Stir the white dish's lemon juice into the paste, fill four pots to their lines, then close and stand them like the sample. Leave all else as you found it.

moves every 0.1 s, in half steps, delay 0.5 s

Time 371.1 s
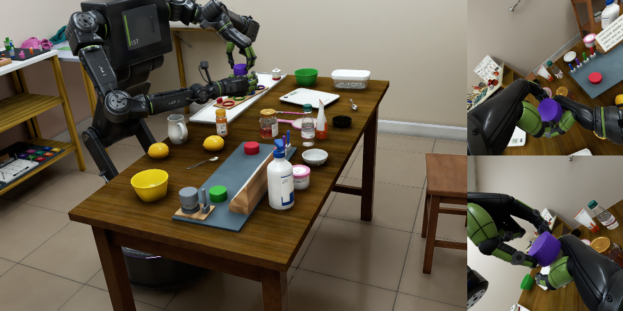C527 R503642691544500590590500456031t515521625i521567625m504568625r488569622l472590609e391641629 L498629679500600500410500544045t514485624i523425625m506425625r490457556l478458551e505613753

Ri500495500m500494500r500494500
Ri500495500m500494500r500494500
Ri499500500m500494500r500494500
Rt500512498i499495498m500498498r500494500
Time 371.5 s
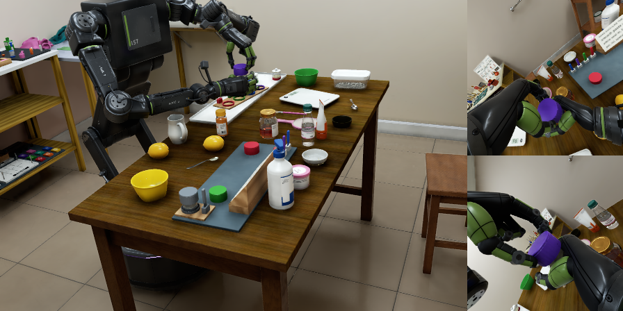C527 R503642691544500590590500456025t515522625i521562625m504562626r488563622l472590609e391641629 L498629679500600500410500544045t514485624i523425625m506425625r490457556l478458551e505613753

Rt503533489i499485493m500494495l501499500 Lt504464490
Rt506547477i499475487m501490493l501498501
Rt505539477i499476485m501490494l500497501
Rt504529484i498473485m500491496r500497500l500497501
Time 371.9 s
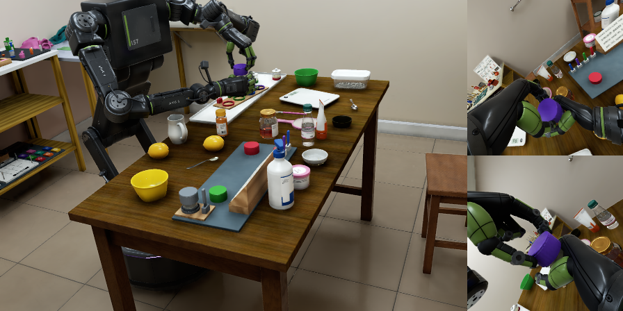C527 R503642691544500590590500456019t515521625i521556626m504555626r488556622l472590609e391641629 L498629679500600500410500544045t514485624i523425625m506425625r490457556l478458551e505613753

Ri498471483m499491496l500498500 L497498501500504500500t503459487i498522494m500520493
Rm499490496 L498498499500524500500t504455484i498525493m499522492e510476531
Rt504529483i497469482m499490496 L498496499500548500500t504454483m499523491
Rt505530483i497468482m500490496l500499500 L497496501499570502500t504453483
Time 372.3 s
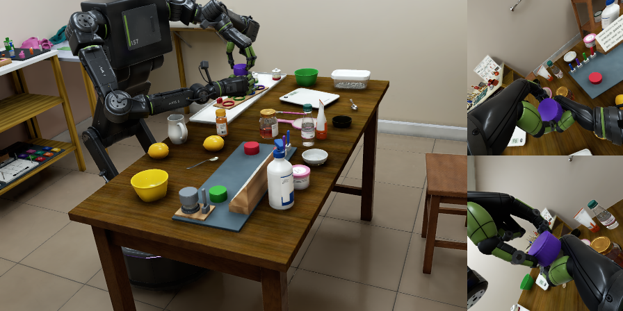C527 R503642691544500590590500456000t516544618i521551623m505547621r488550622l473589609e391641629 L498629679500600500410500544045t516485624i523425625m506425625r490457556l478458551e505613753

Ri496467481l500498500 L497498501499586502500
Ri496469483m501492495 L497498501497592501500e496482571
L497496501497592501500
Rt504527485i496466481l500498500 L497496498497592501500
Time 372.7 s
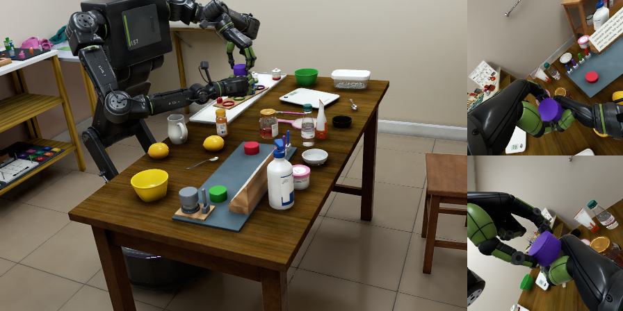C527 R503642691544500590590500456000t516545618i521550624m505544621r488547622l472586610e391641629 L498629679500600500416500554044t516485624i524425625m506426625r490457556l478458551e506611755

L497496498497592501500
Rt503525487i495465480m500496498 L498498499497592501500
L498496499497588501500
Rt503524487i496465480l500499500 L496496500497568501500
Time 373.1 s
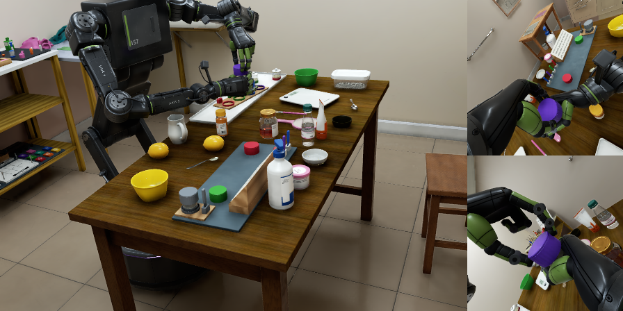C527 R503642691544500590590500456000t517547618i522553626m505539620r488547622l472584610e391641629 L497629680500600501464499593044t516485624i524425625m506426625r490457556l478458551e506607770

L496496500498548499500t497453483m501521492
L495496501500540500500
Ri496465479l500499500 L495496501500538500500t492453482
L495496501500530500500
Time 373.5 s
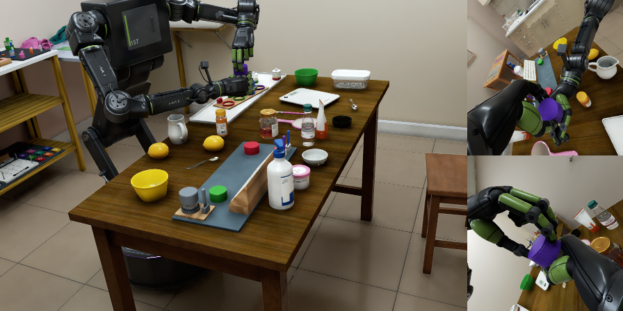C527 R503642691544500590590500456000t517547618i522553626m505538619r488547622l472582610e391641629 L498629679500600500530500596044t519485624i523425625m505427625r490457556l478458551e506606772

Rt502524488i496465479l500499500 L495496501501520498500t489453482m500519492
L495496501501518498500
L494496503501518498500
L495496504502518501500t487453482m501520492
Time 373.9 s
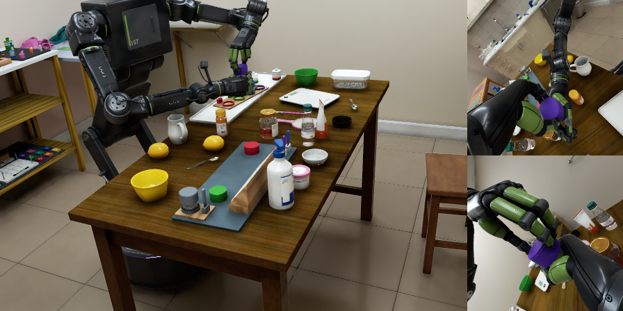C527 R503642691546501589589499454000t517547618i521553626m505537620r488547622l472581610e390643631 L498629679499600499560501580044t525485624i523425625m506428625r490457556l478458551e507607766

Rt502523488i496464479l500499500 L496496502502518501500
R497498501500500500500 L496498500499496497500t486453482
hold
R495496504t502522490i495462477l500499500 L496496502
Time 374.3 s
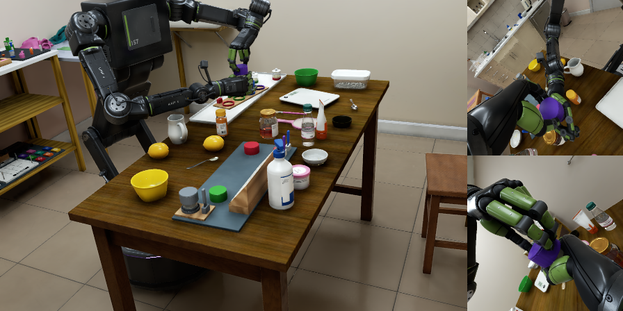C527 R503642690546501589589500454000t517547618i521552625m505537619r488547622l472580610e390644632 L498629679500600499570501571043t524485624i522425625m505428625r490457556l478458551e507607763

Lt489453482
hold
Rt501514494i497476489m500499499 Lt488458485i499522494m501519493
Rt500503499i499496499m500500499 L497496501500506500500t486464488i499519495m502516494
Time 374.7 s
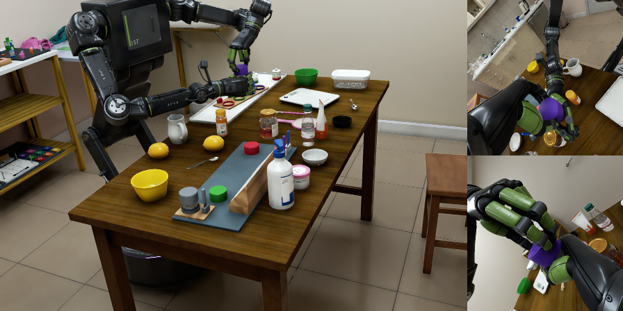C527 R504642690549501587587500451000t517547618i521554626m505537619r488547622l472579610e389645634 L497629679500600499570501571044t520485624i523425625m505427625r490457556l478458551e507607762

Rt500499500i500502500m500502500r500502500l500502500 Lt486468490i500517496m502515495
Rt500497500i500503499m500504501r500504500l500505500 Lt487471492m502514496
Rt499491502i500508499m500513503r500513501l500508500 Lt491472493i499514497m501513496
Rt497480505i500513499m500525506r500519500l500508499 Lt503475496i498512498
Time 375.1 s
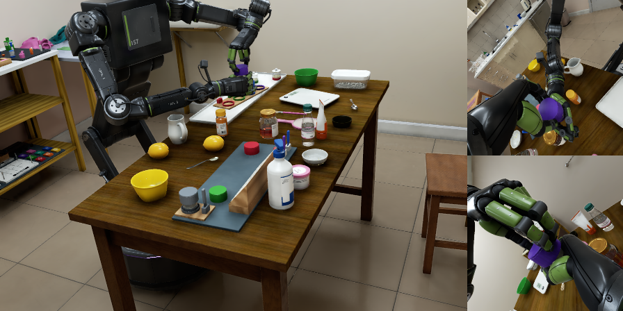C527 R504642690548501588588500452000t517547618i522553626m505536619r488547622l472579610e389645634 L497629679500600499570501572044t519485624i523425625m505427625r490457556l478458551e507607763

Rt497475506i499512499m500520505r500516500l501503500 Lt509476496i497510498
Rt498487504i499508499m499516503r500508499l501498500 Lt512476497i497509498m498513496
Rt500500501m499508501l500495500 Lt511476497
Ri500498501l500493500 Lt510476496
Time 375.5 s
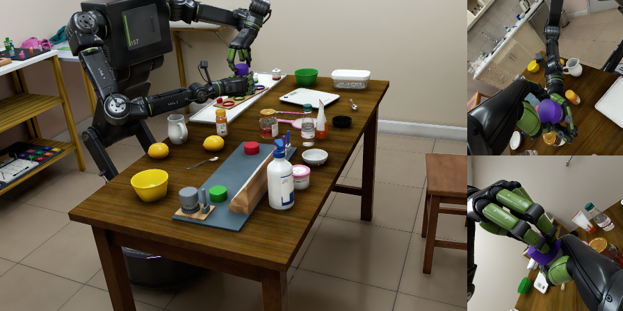C527 R504642690548501588588500452000t518544618i522558626m505539619r488550622l472582610e389645633 L497629679500600499571501571044t504484623i525427625m509424626r490457556l478458551e507607763

Ri500496501l500492500 Lm499512496
Rm500501500l500491500
Rt500500501i500498500l500491500
Ri500499500l500493500
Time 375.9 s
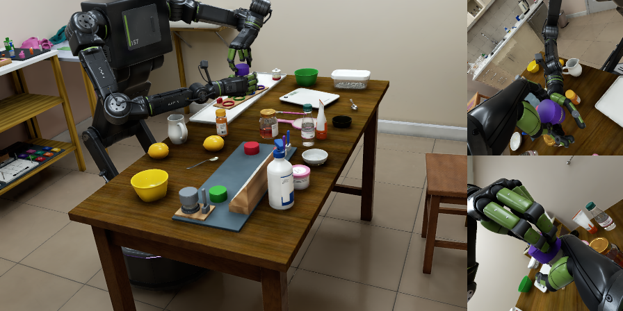C527 R504642690547501589589500453031t515522624i521572625m505563625r488568622l473586610e390644632 L497629679500600499571501570045t507486624i524427625m508425626r490457556l478458551e507607763

hold
Rt500490500i500510500m500511500r500511500l500509500 L496494500
Rt500480500i500520500m500520501r500519500l500518500 L496484500t504476496m499511497
Rr500518500l501515500 L499470502500498500500
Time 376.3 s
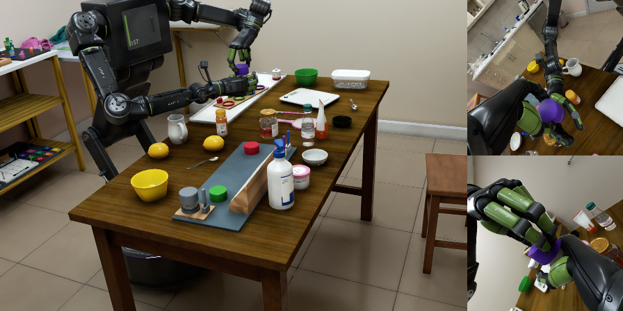C527 R504642690546501589589500454026t515527624i521568626m504567625r488568621l472575610e390644632 L498629679500600499571501570046t513486624i524426625m508425625r490457556l478458551e507607762

Rm500510500r500510500l501507499 L508456507500496500500
Rl500503499 L521448515500490500500
L541442526500482500500
R495498497 L559444539500474500500
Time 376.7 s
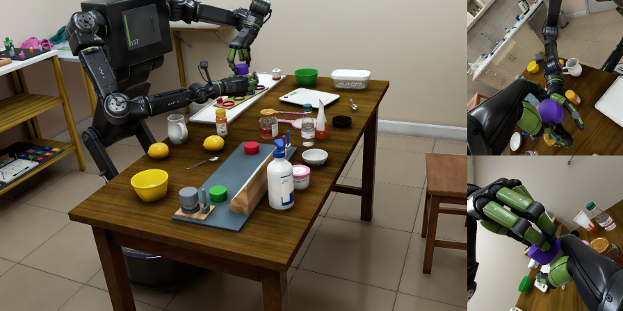C527 R504642690546501589589500454037t515521625i521573626m504573625r488574622l472576610e390644632 L497628679500600499571501570046t513486624i524426625m508425625r490457556l478458551e507607762

R491498488 L577446551500466500500
R485496475 L586448559503462499500
R476496461 L590450559503460499500t504475496
R469498450 L588458563501460498500
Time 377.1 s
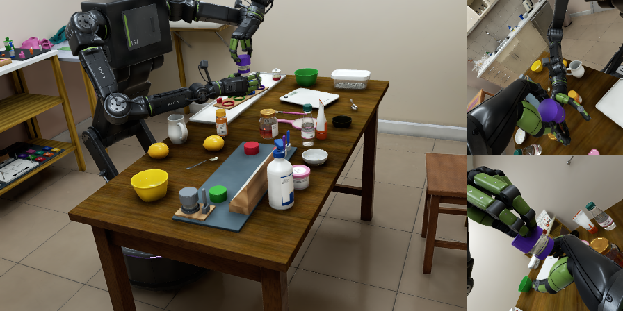C527 R503642690547501589589500453066t515507625i521587626m504587626r488588622l473586610e390644632 L501619681500600499567501574046t514486624i524426625m507426625r490457556l478458551e508603763

R461498443500502500500 L583470569500462500500e491476548
R453500438500504500500 L575486578500464500500e486480556
R440504435497506501500 L567506587501466498500
R425508434496510502500 L557524593501468498500
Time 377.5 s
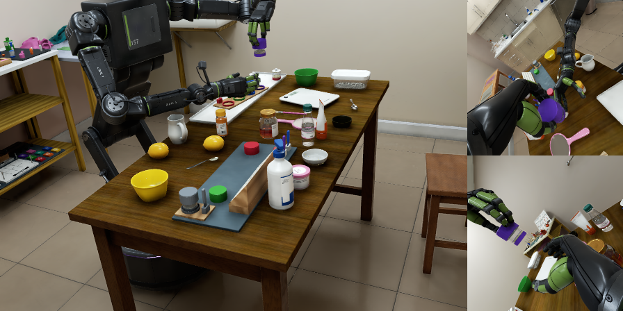C527 R502642687547501589589500453066t515506625i521587626m504587625r488588622l473587610e388643629 L518608693500600499547501588046t514486624i524426625m507426625r490457556l478458551e508597771

R411508430496516502500 L548534597501470498500
R404512426494520503500 L535538603501470498500
R400512426494520503500 L519538606500472500500
R401512427495522504500 L502538608500474500500
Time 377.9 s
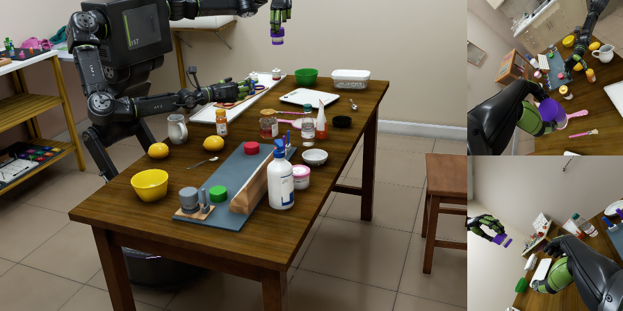C527 R493642674549501587587500451066t515506625i521587626m504588625r488588622l473587610e380638620 L536603708499600499520501598046t516486625i524425625m507426625r490457556l478458551e506592782

R401512427494524506500 L490540610501474498500t501476496
R400514426494524506500 L476542609501476498500e414418580
R400514426494526506500 L469546602500480500500e418420559
R401514424493528508500 L463556596500480500500e424434544
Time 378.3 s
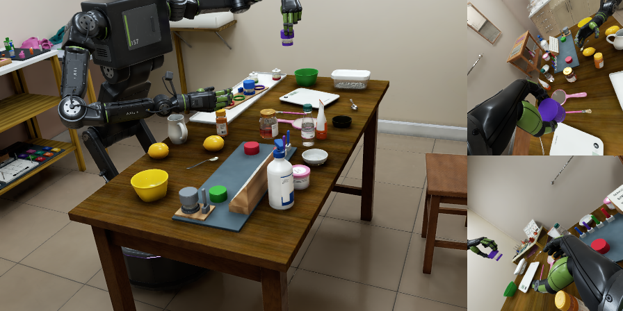C527 R477644660558506582582500442066t515506625i521587626m504588625r488588622l473587610e357639617 L546610727500600500500500600046t516486625i524425625m507426625r490457556l478458551e499591799

R404514426493528508500 L455568585502484501500
R406514427495530509500 L449576577500486500500
R410512432495530509500 L446580570500488500500
R421512440496526507500 L444580569502488501500
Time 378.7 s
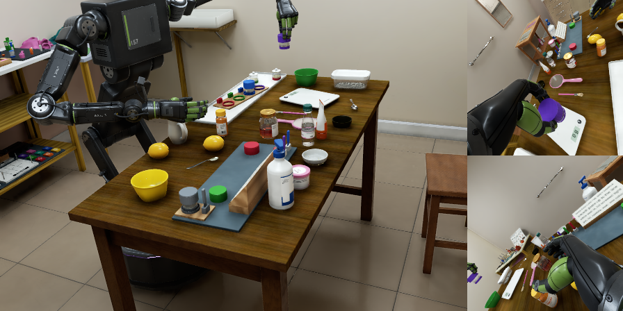C527 R454648642572513569569500428066t515506625i521587626m504588625r488588622l473587610e331636622 L544621753500600500479501598046t516486625i524425625m507426625r490457556l478458551e482577817

R443510455497520505500 L445582567502488501500
R463506467498516503500 L446582566502488501500
R483504481 L451580561502490501500
R493502492 L458576552500492500500e469534517
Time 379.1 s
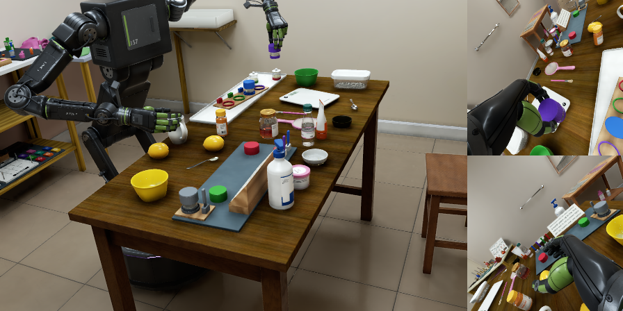C527 R434651626583522551553500415066t515506625i521587626m504588625r488588622l473587610e310629632 L534637771500600499468501595046t516486625i524425625m507426625r490457556l478458551e467566825

L469570538500494500500e480542514
L480558523502496501500e491536508
L491540508e497532505
L497524501
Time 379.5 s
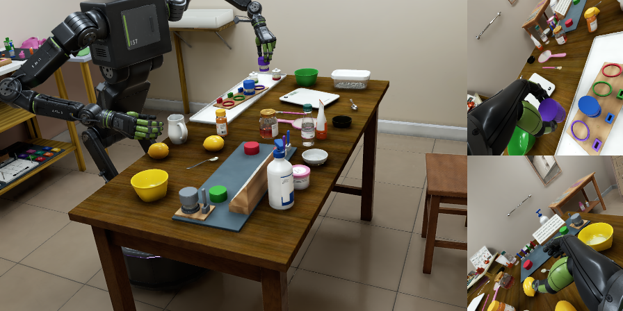C527 R423652618588526539541499409066t515506625i521587626m504588625r488588622l473587610e301626642 L522655786500600500459500591046t516486625i524425625m507426625r490457556l478458551e457565829

L499510497
hold
hold
hold
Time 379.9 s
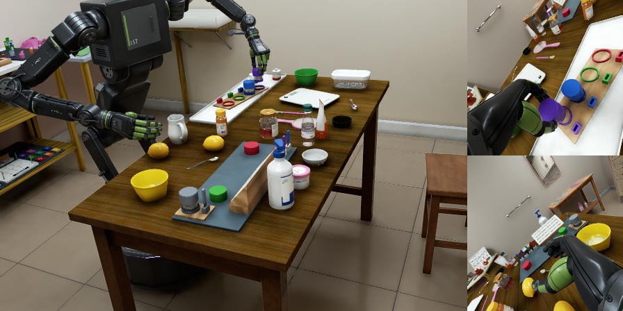C527 R423653618588526539541499409066t515506625i521587626m504588625r488588622l473587610e300625642 L517668794500600499456501590046t516486625i524425625m507426625r490457556l478458551e453573832

L501498498
Lt500476495
R503502495
hold
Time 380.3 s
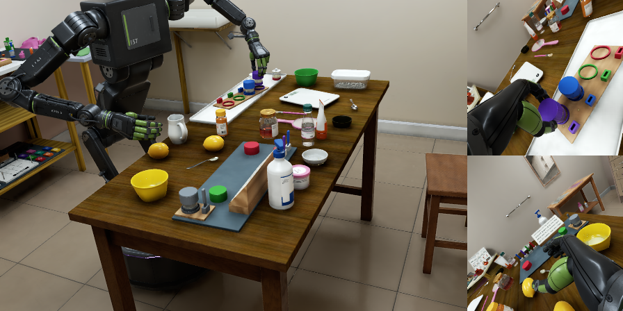C527 R423653618588526539541499409066t515506625i521587626m504588625r488588622l473587610e300625643 L516671794500600500456500590046t516486625i524425625m507426625r490457556l478458551e453576833

R503502495
hold
hold
R499500497
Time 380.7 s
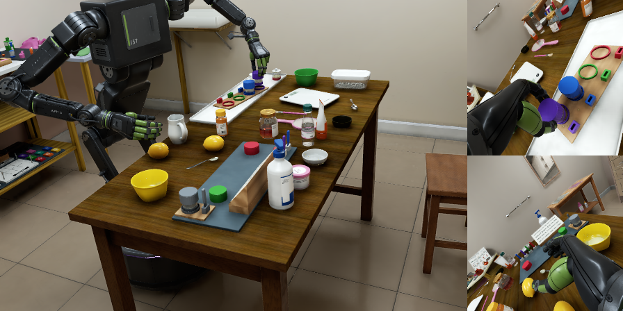C527 R423653618588526539541499409066t515506625i521587626m504588625r488588622l473587610e300625643 L516671794500600500456500590046t515486625i524425625m507426625r490457556l478458551e453576833

hold
hold
hold
hold
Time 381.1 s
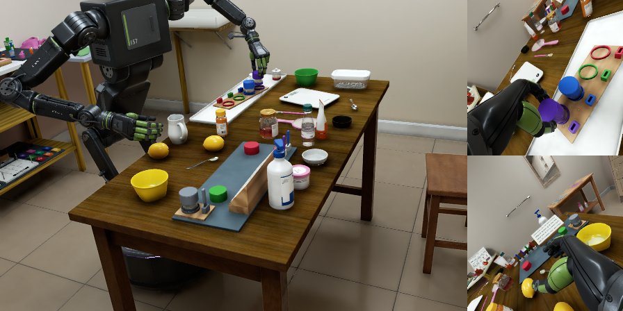C527 R423653617588526539541499409066t515506625i521587626m504588625r488588622l473587610e301625642 L516671794500600500456500590046t515486624i524425625m507426625r490457556l478458551e453576833

Lt502476496
L503498495
hold
hold
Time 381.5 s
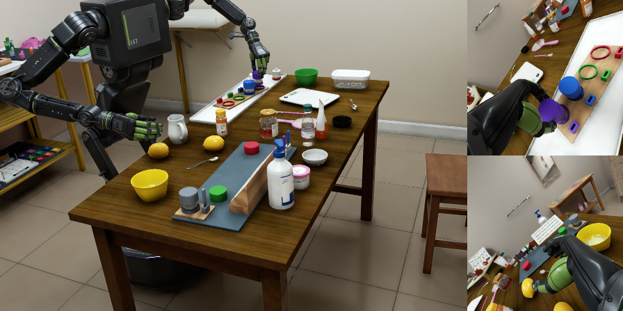C527 R423653617588526539541499409066t515506625i521587626m504588625r488588622l473587610e301625642 L516671794500600500456500590046t515486624i524425625m507426625r490457556l478458551e453576833

hold
L499500497
L498504496
L496508495
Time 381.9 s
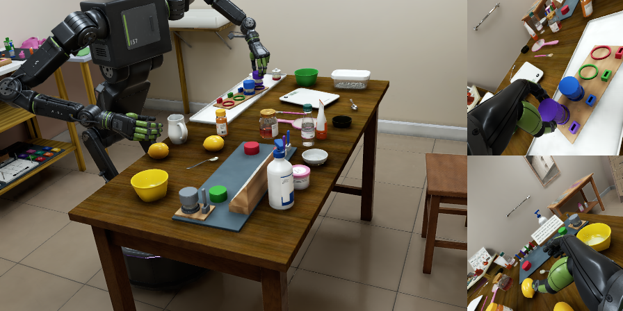C527 R423653617588526539541499409066t515506625i521587626m504588625r488588622l473587610e301625642 L516671794500600500456500590046t515486625i524425625m507426625r490457556l478458551e453576832

L496510495
L499510497
L504508498
L505508496t503476496
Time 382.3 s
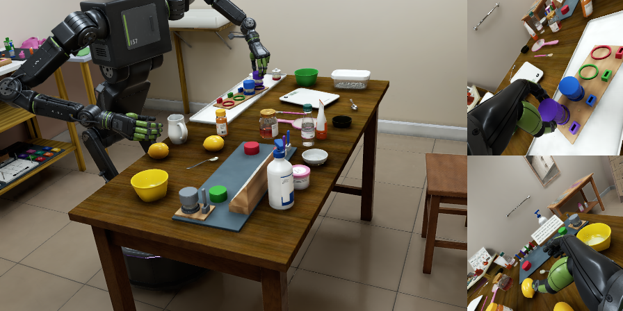C527 R423653617588526539541499409066t515506625i521587626m504588625r488588622l473587610e301625642 L516672793500600500456500590046t515486625i524425625m507426625r490457556l478458551e453576832

L505508496
L502508497
L499510497
L498510499
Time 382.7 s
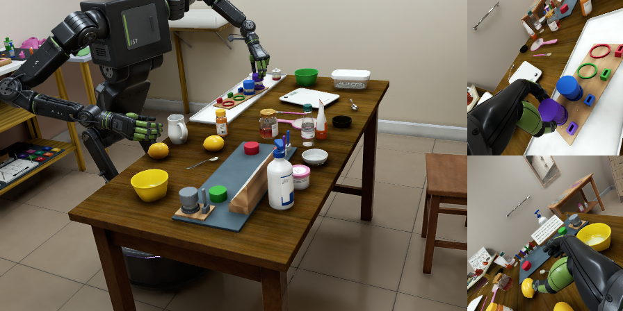C527 R423653617588526539541499409066t515506625i521587626m504588625r488588622l473587610e301625642 L516674793500600500456500590046t515486625i524425625m507426625r490457556l478458551e454577832

L501498498
hold
hold
hold
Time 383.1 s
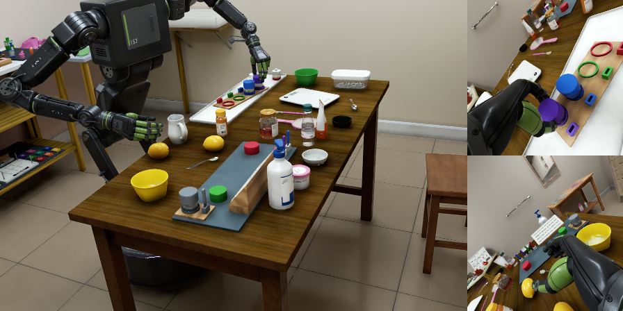C527 R423653617588526539541499409066t515506625i521587626m504588625r488588622l473587610e301625642 L517676793500600500456500590046t516486625i524425625m507426625r490457556l478458551e455579832

hold
hold
Lt501477496i498511498m500510497
Lt500489499i499505500m500505499
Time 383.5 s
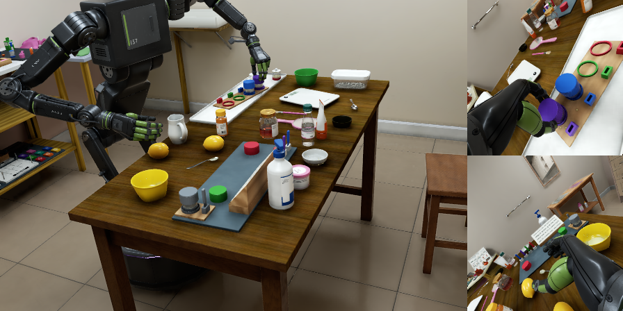C527 R423653617588526539541499409066t515506625i521587626m504588625r488588622l473587610e301625642 L517677793500600500456500590046t516486625i524426625m507426625r490457556l478458551e456579832

Lt500501500i500499500m500499500
Lt500502500i500498500m500498500
Lt500504500i500496500m500496500
Lt500507500i500491500m500489500r500502502l500501502
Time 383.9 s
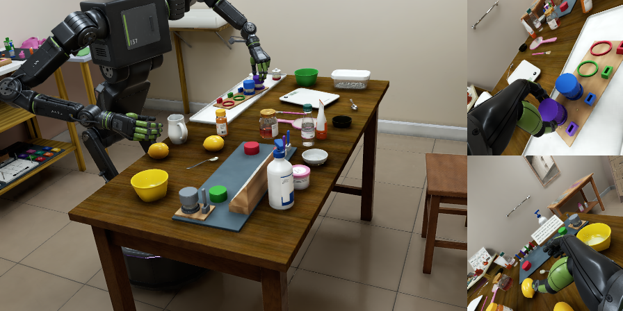C527 R423653617588526539541499409066t515506625i521587626m504588625r488588622l473587610e301625642 L517677793500600500456500590046t516486625i524426625m507426625r490457556l478458551e456579832

Lt499505500m500491500r500501504l500501503
Lt499501500r500502507l501502506
Ll500500504
Lt499498500r500500504l500500502
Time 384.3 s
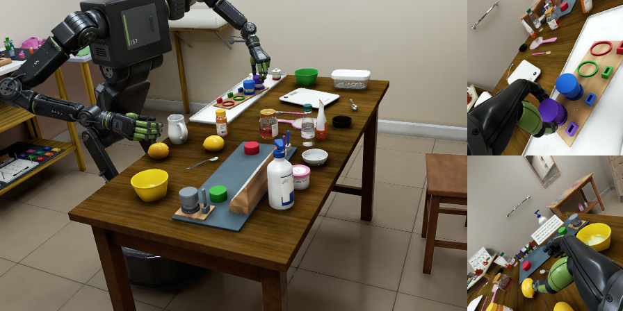C527 R423653617588526539541499409066t515506625i521587626m504588625r488588622l473587610e301625642 L517677793500600500456500590050t516489625i524423625m507424625r490457556l478458551e456579832

Lr500500502l500500502
Lr500500502
hold
Lt500501500i500498500m499498500r500500502l501500501
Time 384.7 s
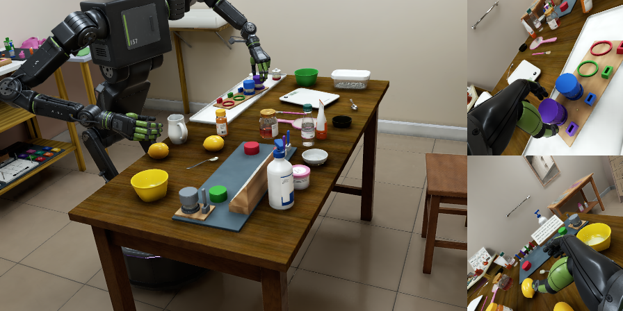C527 R423653617588526539541499409066t515506625i521587626m504588625r488588622l473587610e301625642 L517677793500600500456500590064t516494625i524415625m507415625r490459561l478460555e456579832

L499492497t500502500r500501501
L499480497i500498500l500500501
L498468487
L498456471l500501501
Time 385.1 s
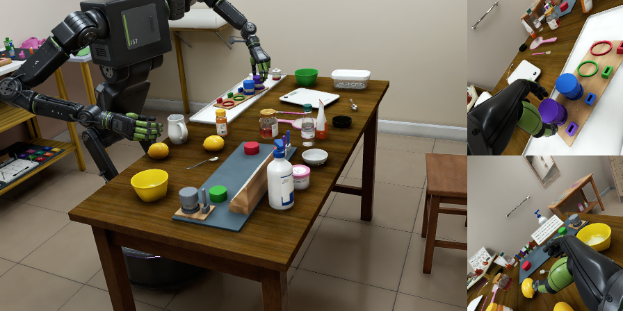C527 R423653617588526539541499409066t515506625i521587626m504588625r488588622l473587610e301625642 L517677793500600500456500590062t515492625i524415625m507415625r490459564l478460557e456579832

L496448447
L493444424500502500500
L491444407
L492446394
